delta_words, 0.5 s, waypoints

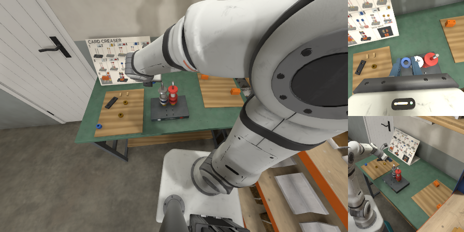R -106 394 458, 2 77 64, 100 0 -3, 26. Base. Camera 646, 0 85 53, 100 0 0

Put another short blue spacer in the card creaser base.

R right 80 up 3 away 14 tipaway 0 close 26 B500500500
